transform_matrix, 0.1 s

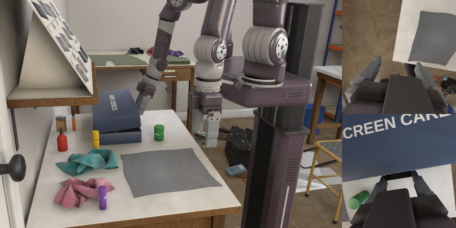R 352 -320 82, 38 0 -93, 0 -100 0, 70. L 270 302 222, 0 0 -100, 1 -100 0, 94. Base. Camera 553 1064 574, -23 -91 -35, -97 23 3
right matrix: 0.925 0.001 0.379 0.352 0.002 -1.000 -0.002 -0.320 0.379 0.002 -0.925 0.082; gripper: 0.070
left matrix: 1.000 0.008 0.004 0.270 0.008 -1.000 0.000 0.302 0.004 0.000 -1.000 0.222; gripper: 0.094
base: 0.000 0.000 0.000

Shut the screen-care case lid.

right matrix: 0.928 0.001 0.373 0.351 0.003 -1.000 -0.003 -0.319 0.373 0.004 -0.928 0.077; gripper: 0.065
left matrix: 1.000 0.008 0.004 0.270 0.008 -1.000 0.001 0.302 0.004 -0.001 -1.000 0.222
base: 0.000 0.000 -0.001
